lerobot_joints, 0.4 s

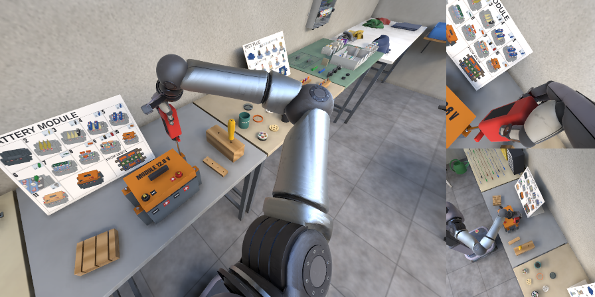R joints 134 67 60 105 -98 -70 42, 524 -272 295, 0 -5 -100, 100 -9 0, 35, tips 15 14 104, 16 62 106, 3 62 105, -11 61 102. Torso joints 825. Base. Head -48 49. Camera 100 -60 646, 44 -49 -75, -75 -66 0
{"j1.pos": 134.0, "j2.pos": 67.2, "j3.pos": 59.8, "j4.pos": 104.9, "j5.pos": -98.0, "j6.pos": -69.8, "j7.pos": 41.9, "grip.pos": 44, "thumb_x.pos": 14.8, "thumb_y.pos": 14.1, "thumb_z.pos": 104.5, "index_x.pos": 16.2, "index_y.pos": 62.2, "index_z.pos": 105.7, "middle_x.pos": 3.1, "middle_y.pos": 61.8, "middle_z.pos": 105.2, "ring_x.pos": -11.2, "ring_y.pos": 61.1, "ring_z.pos": 101.7, "t1.pos": 825.1, "forward.pos": 0.0, "left.pos": 0.0, "turn_left.pos": 0.0, "pan.pos": -48.4, "tilt.pos": 48.5}

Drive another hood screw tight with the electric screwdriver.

{"j1.pos": 133.4, "j2.pos": 67.3, "j3.pos": 59.2, "j4.pos": 105.0, "j5.pos": -98.8, "j6.pos": -69.4, "j7.pos": 42.4, "grip.pos": 26, "thumb_x.pos": 15.7, "thumb_y.pos": 55.2, "thumb_z.pos": 87.5, "index_x.pos": 16.5, "index_y.pos": 37.8, "index_z.pos": 97.7, "middle_x.pos": 3.1, "middle_y.pos": 49.0, "middle_z.pos": 100.2, "ring_x.pos": -10.3, "ring_y.pos": 56.2, "ring_z.pos": 100.7, "t1.pos": 824.5, "forward.pos": 0.1, "left.pos": 0.1, "turn_left.pos": 0.0, "pan.pos": -48.2, "tilt.pos": 48.4}
